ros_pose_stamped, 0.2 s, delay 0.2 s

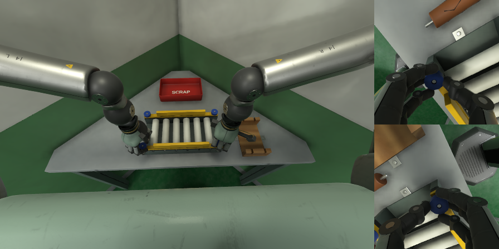R 361 -150 92, 0 0 -100, -91 42 0, 24, tips 0 -18 144, 23 8 144, 0 24 147, -23 8 143. L 360 169 90, 0 -1 -100, 81 -58 0, 24, tips 0 18 144, 23 -7 144, 0 -24 147, -23 -9 144. Base. Head -2 59. Camera 123 -3 635, 51 -2 -86, -3 -100 0
right_pose: {position: {x: 0.3607, y: -0.1497, z: 0.0917}, orientation: {x: -0.537, y: 0.844, z: -0.001, w: 0.002}}
right_gripper: {position: 0.0244}
right_thumb: {thumb_x: 0.0000, thumb_y: -0.0177, thumb_z: 0.1442}
right_index: {index_x: 0.0230, index_y: 0.0078, index_z: 0.1442}
right_middle: {middle_x: 0.0000, middle_y: 0.0244, middle_z: 0.1473}
right_ring: {ring_x: -0.0230, ring_y: 0.0079, ring_z: 0.1433}
left_pose: {position: {x: 0.3595, y: 0.1693, z: 0.0905}, orientation: {x: 0.889, y: 0.458, z: -0.003, w: 0.004}}
left_gripper: {position: 0.0242}
left_thumb: {thumb_x: 0.0000, thumb_y: 0.0176, thumb_z: 0.1443}
left_index: {index_x: 0.0230, index_y: -0.0066, index_z: 0.1436}
left_middle: {middle_x: 0.0000, middle_y: -0.0244, middle_z: 0.1472}
left_ring: {ring_x: -0.0230, ring_y: -0.0095, ring_z: 0.1442}
base: {forward: 0.0000, left: 0.0000, turn_left: 0.000}
head: {pan: -0.035, tilt: 1.027}

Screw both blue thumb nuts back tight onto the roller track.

right_pose: {position: {x: 0.3588, y: -0.1510, z: 0.0921}, orientation: {x: -0.118, y: 0.993, z: 0.003, w: 0.004}}
right_gripper: {position: 0.0092}
right_thumb: {thumb_x: 0.0000, thumb_y: -0.0078, thumb_z: 0.1413}
right_index: {index_x: 0.0230, index_y: 0.0077, index_z: 0.1438}
right_middle: {middle_x: 0.0000, middle_y: 0.0083, middle_z: 0.1433}
right_ring: {ring_x: -0.0230, ring_y: 0.0099, ring_z: 0.1443}
left_pose: {position: {x: 0.3571, y: 0.1694, z: 0.0909}, orientation: {x: 1.000, y: 0.024, z: 0.002, w: 0.002}}
left_gripper: {position: 0.0092}
left_thumb: {thumb_x: 0.0000, thumb_y: 0.0097, thumb_z: 0.1414}
left_index: {index_x: 0.0230, index_y: -0.0081, index_z: 0.1439}
left_middle: {middle_x: 0.0000, middle_y: -0.0103, middle_z: 0.1434}
left_ring: {ring_x: -0.0230, ring_y: -0.0115, ring_z: 0.1442}
base: {forward: 0.0000, left: 0.0003, turn_left: 0.000}
head: {pan: -0.036, tilt: 1.026}
